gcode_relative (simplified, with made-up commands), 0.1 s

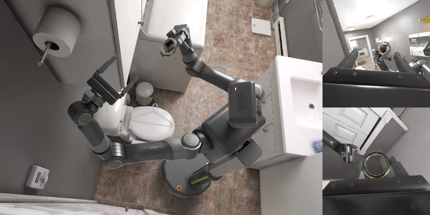R 421 145 1775, -46 75 46, -31 -63 71, 70. L 421 361 1811, 15 -96 24, -93 -22 -30, 90. Camera 44 569 2459, 27 -31 -91, -61 -78 9

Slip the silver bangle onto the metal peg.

T1 G91 G1 X-10.9 Y6.1 Z1.3 A0.2 B-3.2 C2.0 S60.6
T2 G91 G1 X-13.9 Y-18.4 Z6.8 A2.4 B-1.0 C-3.1 S89.7
